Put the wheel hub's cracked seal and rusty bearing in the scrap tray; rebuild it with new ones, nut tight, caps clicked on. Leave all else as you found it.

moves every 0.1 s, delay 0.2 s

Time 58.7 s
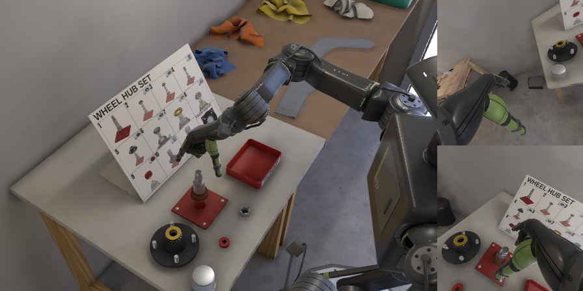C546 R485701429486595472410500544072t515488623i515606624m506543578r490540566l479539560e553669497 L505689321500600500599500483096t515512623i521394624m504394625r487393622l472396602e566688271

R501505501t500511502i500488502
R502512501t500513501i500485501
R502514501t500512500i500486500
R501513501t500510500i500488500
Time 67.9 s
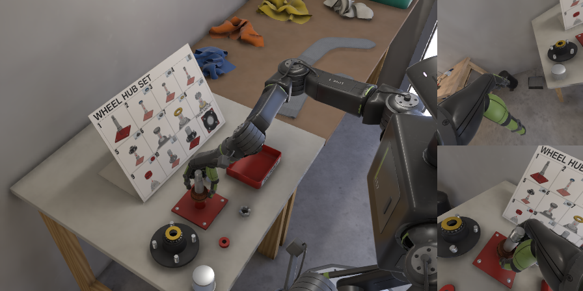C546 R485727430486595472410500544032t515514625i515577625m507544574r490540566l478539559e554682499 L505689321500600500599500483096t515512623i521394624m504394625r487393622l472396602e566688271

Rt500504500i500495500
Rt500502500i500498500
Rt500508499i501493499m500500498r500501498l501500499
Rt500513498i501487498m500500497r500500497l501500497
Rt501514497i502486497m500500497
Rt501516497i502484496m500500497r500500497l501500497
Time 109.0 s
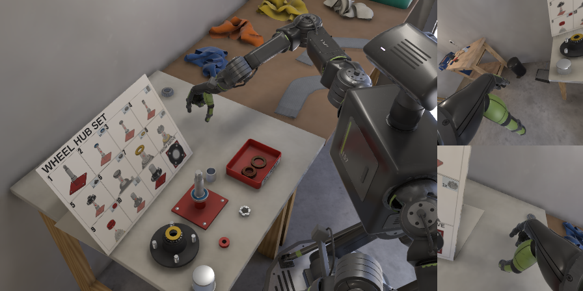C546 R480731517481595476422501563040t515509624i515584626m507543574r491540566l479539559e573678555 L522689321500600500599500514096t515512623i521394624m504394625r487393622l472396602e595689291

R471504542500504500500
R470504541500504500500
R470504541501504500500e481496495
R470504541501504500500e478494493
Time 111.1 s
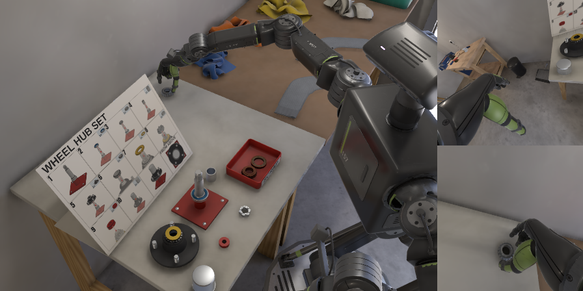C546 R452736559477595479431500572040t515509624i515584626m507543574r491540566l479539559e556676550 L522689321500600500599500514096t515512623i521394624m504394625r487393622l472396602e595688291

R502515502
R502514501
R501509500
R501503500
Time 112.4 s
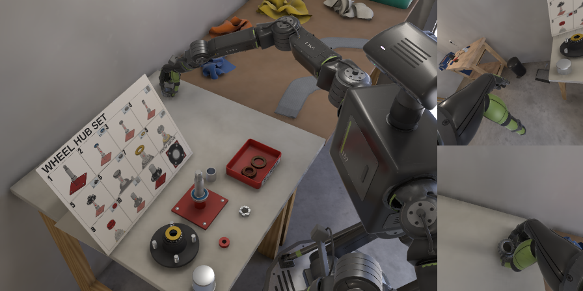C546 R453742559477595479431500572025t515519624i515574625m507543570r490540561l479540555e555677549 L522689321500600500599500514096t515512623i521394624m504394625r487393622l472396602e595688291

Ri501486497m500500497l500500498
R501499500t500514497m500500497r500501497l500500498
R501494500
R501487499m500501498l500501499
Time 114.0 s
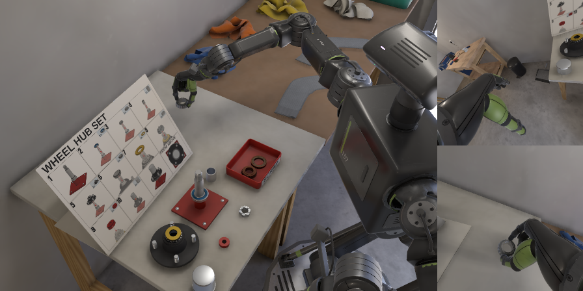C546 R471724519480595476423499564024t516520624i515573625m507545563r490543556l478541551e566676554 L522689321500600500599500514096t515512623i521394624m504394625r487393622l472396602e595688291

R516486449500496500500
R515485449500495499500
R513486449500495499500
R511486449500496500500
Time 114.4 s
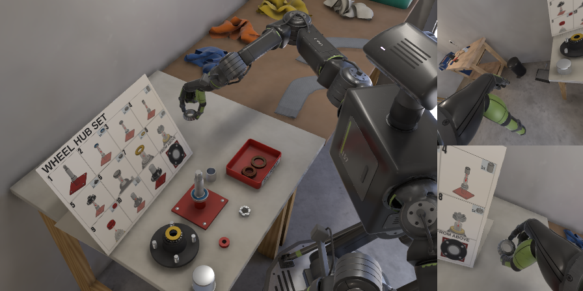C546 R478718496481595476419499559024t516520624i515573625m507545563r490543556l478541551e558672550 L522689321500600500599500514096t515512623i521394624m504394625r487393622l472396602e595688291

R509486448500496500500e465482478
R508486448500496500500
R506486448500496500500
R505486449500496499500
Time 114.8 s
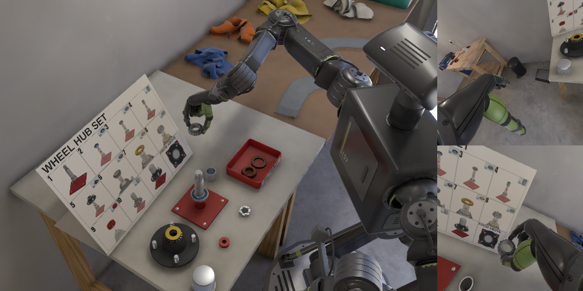C546 R482712474483595475416499554024t515520624i515573625m507545563r490543556l478541551e542665540 L522689321500600500599500514096t515512623i521394624m504394625r487393622l472396602e595688291

R505486449499496499500
R504486449499496500500e471483459
R504486449500496500500e474482456
R505486451500496500500e478484457
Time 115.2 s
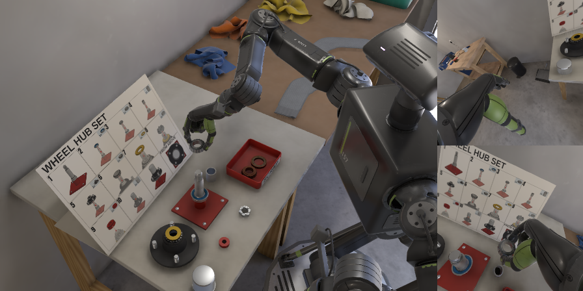C546 R484707450485595473413500549024t515520624i515573625m507545563r490543556l478541551e527658524 L522689320500600500599500514096t515512623i521394624m504394625r487393622l472396602e595688291

R505490461499496500500
R503495473
R502499488500499501500
R501499497
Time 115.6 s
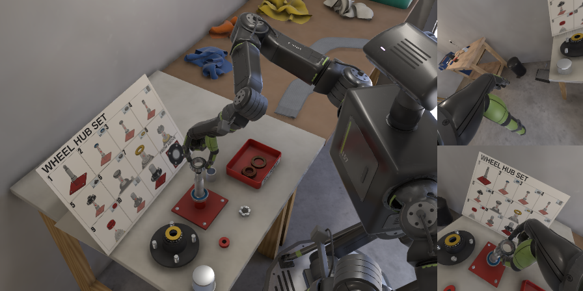C546 R485703430487595472410500544024t515520624i515573625m507545563r490543556l478541551e520653509 L522689320500600500599500514096t515512623i521394624m504394625r487393622l472396602e595688291

hold
hold
hold
hold
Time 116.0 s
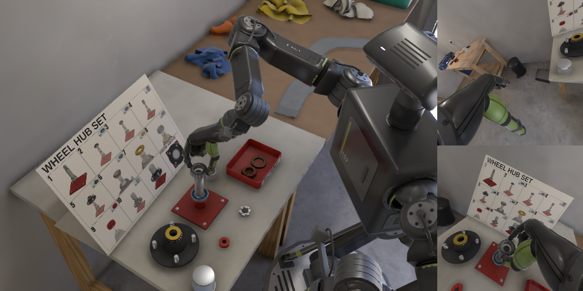C546 R485703429486595473410499544024t515520624i515573625m507545563r490543556l478541551e519653507 L522689320500600500599500514096t515512623i521394624m504394625r487393622l472396602e595688291

R500498503
hold
hold
hold
R501505501
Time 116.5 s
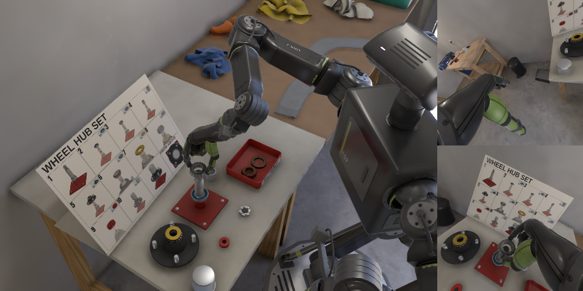C546 R485702429486595473410500544024t515520624i515573625m507545563r490543556l478541551e520653508 L522689320500600500599500514096t515512623i521394624m504394625r487393622l472396602e595688291

R501512501
R500517501
R500518502
R501522501
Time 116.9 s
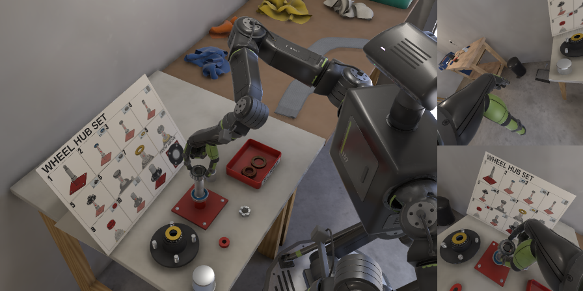C546 R485707429486595473410500544024t515520624i515573625m507545563r490543556l478541551e519656508 L522689320500600500599500514096t515512623i521394624m504394625r487393622l472396602e595688291

R501527501
R501530501
R500529501
R500522501
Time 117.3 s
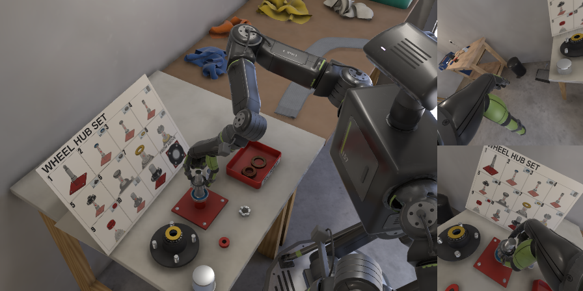C546 R485721429486595473410500544024t515520624i515573625m507545563r490543556l478541551e517662507 L522689320500600500599500514096t515512623i521394624m504394625r487393622l472396602e595688291

R501514501
R501506501
hold
hold
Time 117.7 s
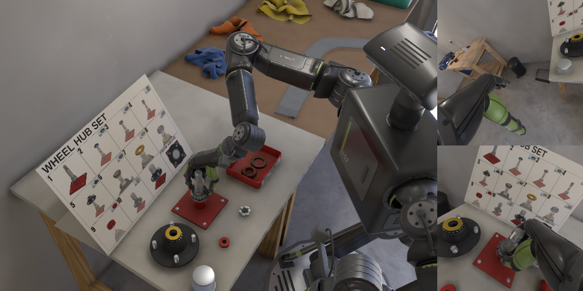C546 R485726429486595473410499544024t515520624i515573625m507545563r490543556l478541551e516666506 L522689320500600500599500514096t515512623i521394624m504394625r487393622l472396602e595688291

Rt501511498i501489498
Rt500504500i500496500
Rt500499500i500501500
Rt500497500i500503500
Rt500495500i500505500
Rt500490500i500510500m500499505r500498504l500500503
Rt500492500i500508500m500498507l500499503
Rt500496500m500498508r500498507l501498506
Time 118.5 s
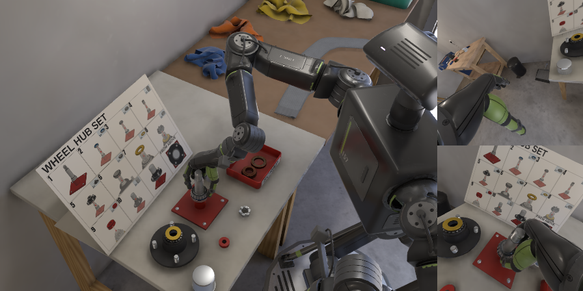C546 R485726429486595473410499544036t515512624i515581625m507544565r490542558l478541553e516666506 L522689320500600500599500514096t515512623i521394624m504394625r487393622l472396602e595688291

Ri500501500m500500505r500500504
Rm499502505r500500504l500500503
Rm499501504l500500502
R500496501m500501505r500500502l500500502
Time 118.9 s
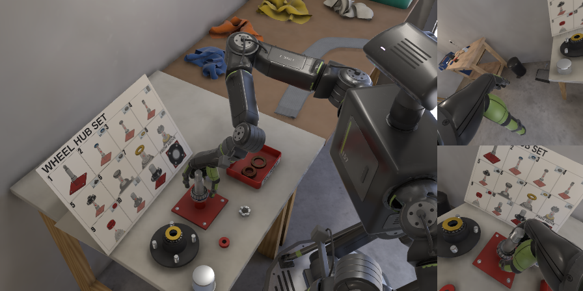C546 R485726429486595473410499544039t515510624i515584625m506543572r490541563l479540557e516666506 L522689320500600500599500514096t515512623i521394624m504394625r487393622l472396602e595688291

R500492503499500500500r500500502
R500485513496501499500
R501481526493502498500m500500499r500499501
R500484541489503498500
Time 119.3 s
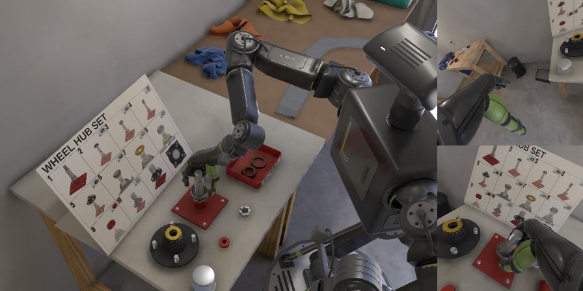C546 R485723431486595470410501545039t515510624i515584625m506544577r490541566l479539559e518664510 L522689320500600500599500514096t515512623i521394624m504394625r487393622l472396602e595688291

R499490552486504497500t501505500i500495500m500499498e541506561
R500495557485504497500t501510500
R500496556484505497500t500504500i500495500
R499497555484505497500t500503500i500495500
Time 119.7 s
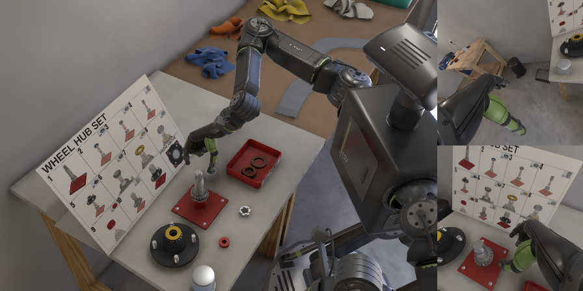C546 R485718451488588454413513548033t515514624i515580625m506543575r490540566l479539559e535667535 L522689321500600500599500514096t515512623i521394624m504394625r487393622l472396602e595688291

R498497555484504496500t500503500i500495500
R496496555484504496500t501511499i501489499m500500498r500500499l500500499
R493496554484505497500t500502500i500498500m500501500r499500500l500499500
R488497552484505497500t500511498i501488498m500500499r500500499l500500499
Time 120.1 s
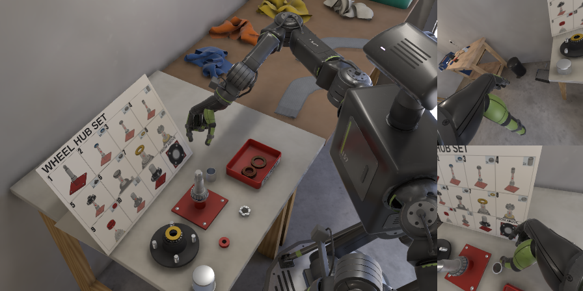C546 R483716477487573432418531549020t516522624i516571625m506543574r490540566l479539559e561675552 L522689321500600500599500514096t515512623i521394624m504394625r487393622l472396602e595688291

R483497547484504497500t499496500i499504500m500500501r500500501l500500501
R478497537486504497500
R475497525489503497500t500496501i499504501
R472497510491502498500t501508499i501491499m500500499r500500499l501500499
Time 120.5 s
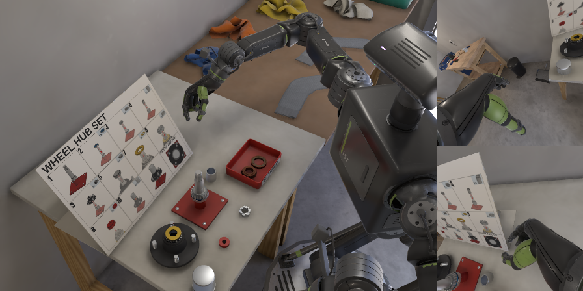C546 R475714496485557419423545546023t515521624i515573625m506543574r490540566l478539560e572677555 L522689321500600500599500514096t515512623i521394624m504394625r487393622l472396602e595688291

R472498497493502499500t500504500i500497500m499500500r500500499l501500500
R477499485496502499500t501514498i501489498m500500499l500500499
R482499477t502525492i503478492m500500497r500500497l500500498
R486499475t500505499i500495499m500501500r500501500l500499500e479494491
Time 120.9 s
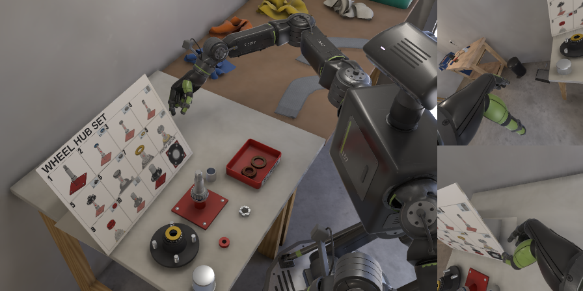C546 R465714495484550415425550543013t515527624i516567624m506543574r490540566l479539559e563676553 L522689321500600500599500514096t515512623i521394624m504394625r487393622l472396602e595688291

R489499478t499488503i498511503m500500502r500500501l500500501e482493491
R494499486t499482504i498517505m500500502
Rt500489502i499510502m500500501
Rt500497500i500502500
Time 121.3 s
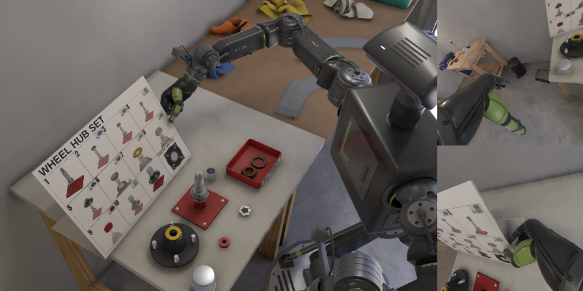C546 R460714486484550415425550544013t515527624i515567625m506543574r490540566l478539559e556674550 L522689321500600500599500514096t515512623i521394624m504394625r487393622l472396602e595689291

Rt500509500i500494500
R501499500t500507500i500495500
Ri500495500
Rt500504500i500494500
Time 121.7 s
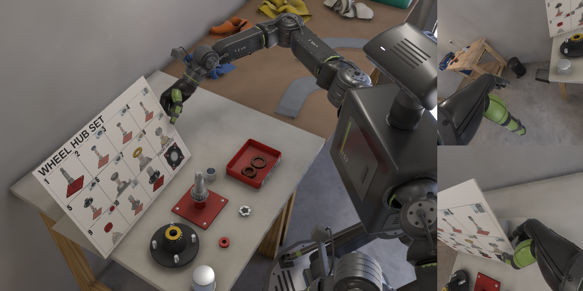C546 R460714486484550415425550544010t515530624i515566626m506544574r490540566l478539559e556674550 L522689321500600500599500514096t515512623i521394624m504394625r487393622l472396602e595688291

hold
Rt500504500i501494500
Rt500504500i501494500
Rt500504500i501494500
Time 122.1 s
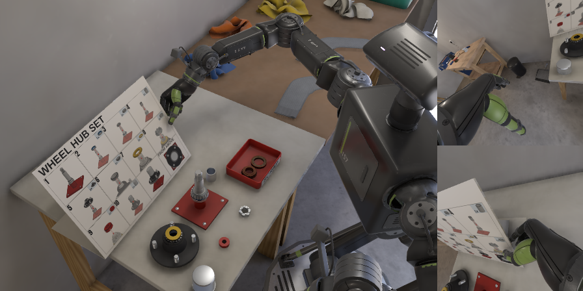C546 R460714486484550415425550544004t515534624i516560626m506544574r490540566l478539559e556674549 L522689321500600500599500514096t515512623i521394624m504394625r487393622l472396602e595689291

Rt499504500i500494500
Rt500505500i501494499
Rt500505500i500499499
Rt500502500i500499500
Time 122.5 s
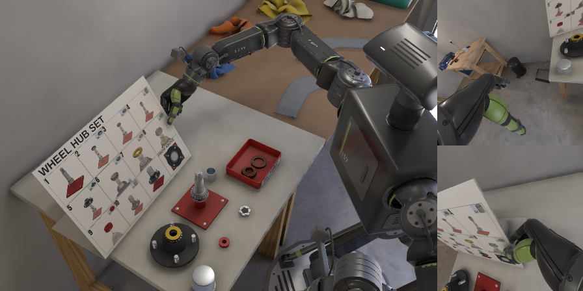C546 R460714486484550415425550544000t515538625i516554626m506544574r490540566l478539559e556674549 L522689321500600500599500514096t515512623i521394624m504394625r487393622l472396602e595688291

Rt502518493i503480492m500500498r500500499l501500499
Rt505534482i508463479m500500497r500500497l501500497
Rt507544470i510454465m500500497
Rm500500497r500500497l501500497
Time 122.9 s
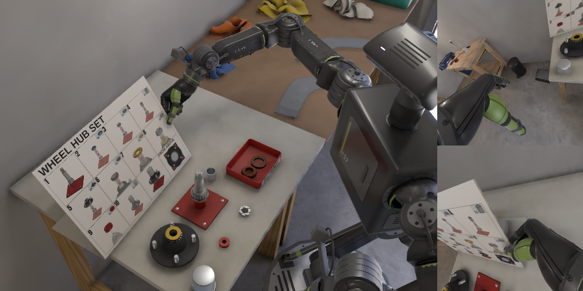C546 R460714486484550415425550544000t516541624i517552626m506544572r490540564l479539558e556674549 L522689321500600500599500514096t515512623i521394624m504394625r487393622l472396602e595688291

Ri511454466m500500497r500500497l501500498
Rt507542472i511453465m500500497l500500498
R501499500t507541473m500500497r500500497l500500498
hold
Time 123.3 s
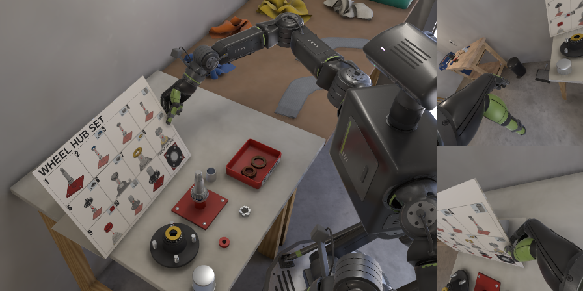C546 R460713486483550415425550544000t515543623i516554626m506544569r490540561l479539555e556674549 L522689321500600500599500514096t515512623i521394624m504394625r487393622l472396602e595688291

Ri512451464m500500497r500501497l500501498
hold
Rm500500497l500501498
R505499506500500500500t507540473r499501499
R512499516
R518499524500501500500m500501499r500501499l500501499
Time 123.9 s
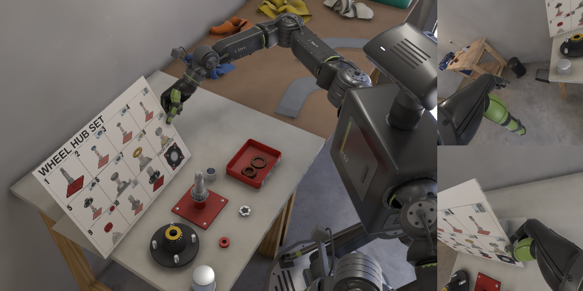C546 R460713486483550415425550544000t515543623i516554626m506544564r490541558l479540552e557674550 L522689321500600500599500514096t515512623i521394624m504394625r487393622l472396602e595688291

R520499527500502500500
R521499527
R520500527500501500500r499501499
R520500528500501500500
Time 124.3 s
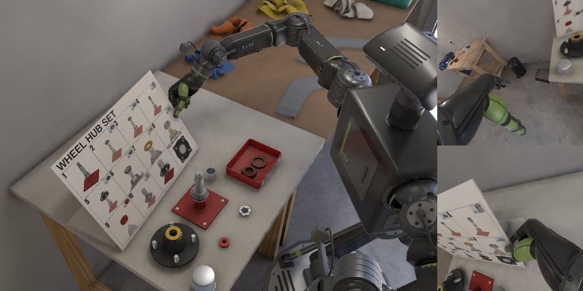C546 R467713496481550416426550546000t514544623i516554626m506545563r490542556l478541551e568676554 L522689321500600500599500514096t515512623i521394624m504394625r487393622l472396602e595689291

R520500528500501500500
R520500527500501500500
R520499527499502500500
R520499528
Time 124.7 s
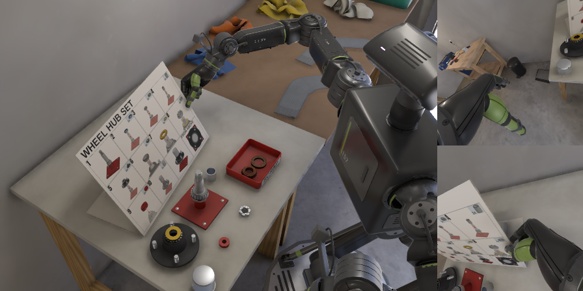C546 R476713508479550416427550548000t514544623i516554626m506545563r489542556l478542551e580678556 L522689321500600500599500514096t515512623i521394624m504394625r487393622l472396602e595688291

R520500528500501500500
R519499527500502500500
R518499525e521508499
R514500519t508539474i512451463r500501500
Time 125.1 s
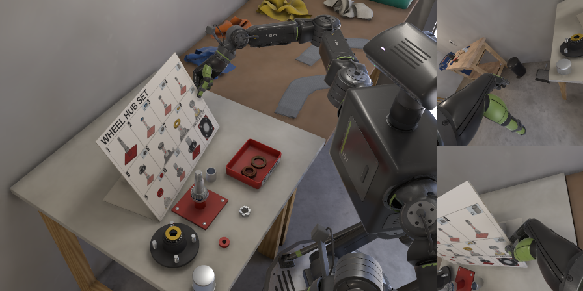C546 R485713520477550416429550550000t514544623i516554626m506545563r489542556l478542551e591680557 L522689321500600500599500514096t515512623i521394624m504394625r487393622l472396602e595688291

R506500509500500500500
hold
hold
R500499499500505500500
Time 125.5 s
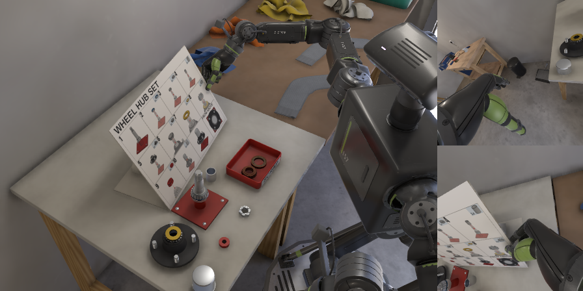C546 R489713527476550417429550550000t514544623i516554626m506545563r490543556l478542551e595682556 L522689321500600500599500514096t515512623i521394624m504394625r487393622l472396602e595688291

R501499499500510500500
R501500499500512500500
R501500499500512500500
R501500500500512500500
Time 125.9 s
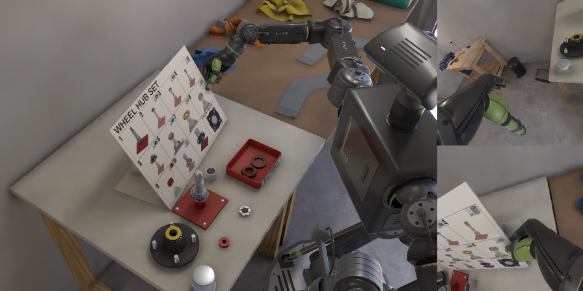C546 R489713527466550420436550558000t514544623i516554626m506545563r490543556l478542551e598682556 L522689321500600500599500514096t515512623i521394624m504394625r487393622l472396602e595688291

R501500500500512500500t509538475i512450463
R501500500500512500500
R501501500500511500500
R500501500500507500500
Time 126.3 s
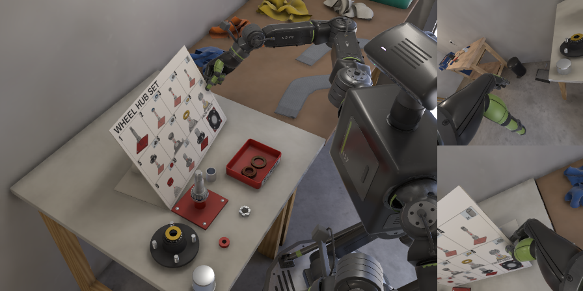C546 R489713526455550426445550567000t513544623i516555626m506545563r490543556l478542551e601681556 L522689321500600500599500514096t515512623i521394624m504394625r487393622l472396602e595688291

hold
hold
R500500500t509530483i509459475
R501499502t503511496i503485495
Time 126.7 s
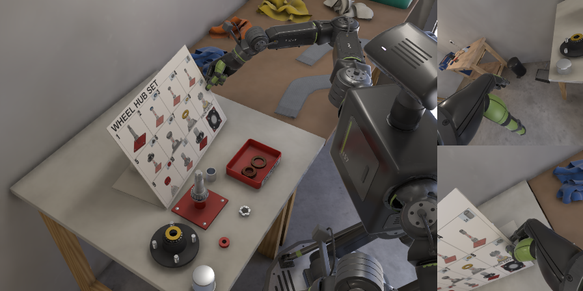C546 R490713526449550430450550571000t513544623i516555626m506545563r490543556l478542551e602680556 L522689321500600500599500514096t515512623i521394624m504394625r487393622l472396602e595688291

R505498509t500499500i500501500
R509498518t500498500i499504500e513507497
R512498522t500496499i498505499e517506497
R513498519t501482500i498515498m500500502r500498503l500499504e516504496 Le499501500
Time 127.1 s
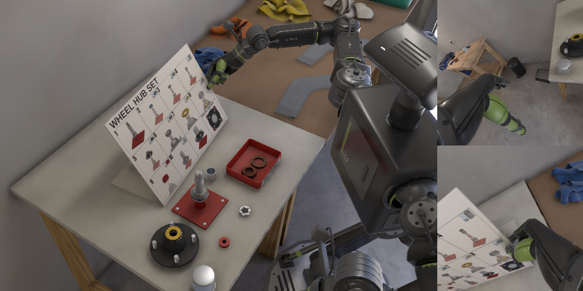C546 R492713531449550430451550571000t512542623i517557627m506545563r490543556l478542551e605682555 L522689321500600500599500514096t515512623i521394624m504394625r487393622l472396602e595688291

R513493507502499500500t501475501i498523498m500499507r501497504l500499503
R513486493504498500500t502480501i499516499m500499505r500499505l501498506
R521492477507496499500i500506500m500500506r500499503l501499503
R529498465510494498500t501497501m500500505l500500503
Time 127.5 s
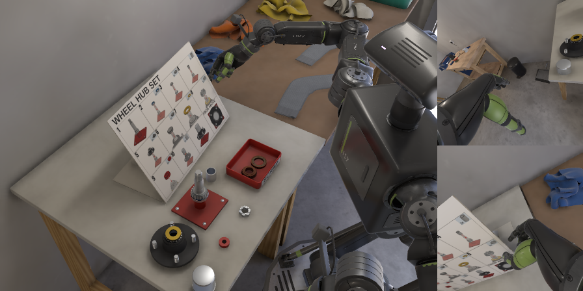C546 R498710534450552431450548572025t514520624i515577625m506544568r490541560l478540555e611682554 L522689321500600500599500514096t515512623i521394624m504394625r487393622l472396602e595688291

R527504457513493498500m500500505r500500502l500500502e512499496
R519507452514492498500r500500502
R505507450514492498500r500500502
R493508448514492498500r500500502l501500501
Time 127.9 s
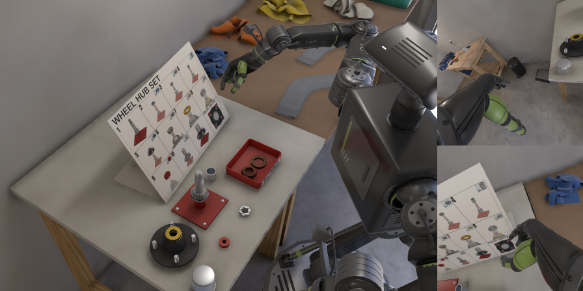C546 R509711516458565437444536574028t515517625i515576625m506544574r490540563l478540558e615681552 L523689321500600500599500514096t515512623i521394624m504394625r487393622l472396602e595688291

R483507449513491498500r500500502
R477506450513492498500r500500502
R476506450513493499500l500500501
R475506450512493499500
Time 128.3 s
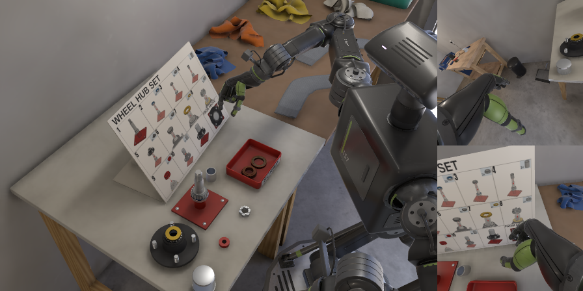C546 R503715494468578447436523573028t515517625i515576625m506544574r490540565l479539559e588677557 L522689321500600500599500514096t515512623i521394624m504394625r487393622l472396602e595688291

R473505451512493499500
R472505451512493499500
R473506452512493499500e429496457
R473506452512493498500e437494452
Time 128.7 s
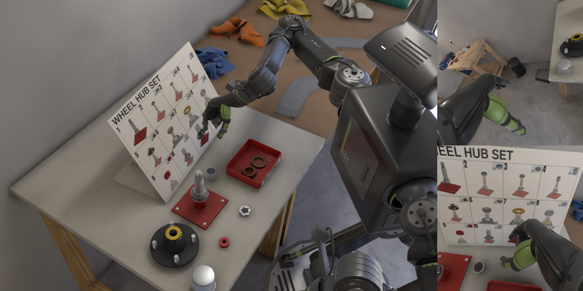C546 R490719470475588460427510568028t515517625i515576625m506544574r490540566l479539560e550676547 L522689321500600500599500514096t515512623i521394624m504394625r487393622l472396602e595688291

R474505453511493499500e447493449
R475505458510493499500e459495453
R475502474507495499500e475499468
R476501491504498500500e488501483
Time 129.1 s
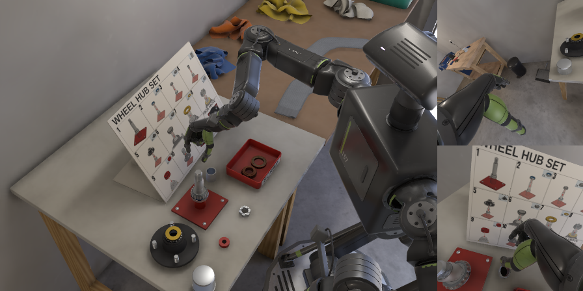C546 R479722453480594472422502562028t515517625i515576625m506544574r490540566l479539560e526674526 L522689320500600500599500514096t515512623i521394624m504394625r487393622l472396602e595689291

R478501504e497499495
R480499510500499500500e502500503
R481498512
R481499512
